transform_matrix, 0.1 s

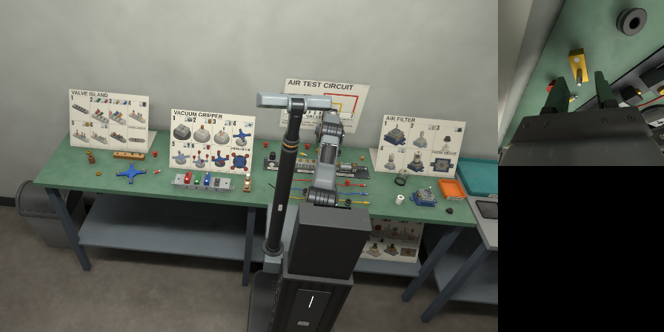R 661 -79 67, 0 0 -100, -66 -75 0, 44. Base. Camera -927 255 1323, 73 3 -68, 9 -99 5
matrix: 0.749 -0.663 -0.003 0.661 -0.663 -0.749 0.004 -0.079 -0.005 -0.001 -1.000 0.067; gripper: 0.044
base: 0.000 0.000 0.000

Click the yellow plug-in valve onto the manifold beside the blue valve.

matrix: 0.749 -0.662 -0.002 0.661 -0.662 -0.749 0.004 -0.077 -0.004 -0.002 -1.000 0.043
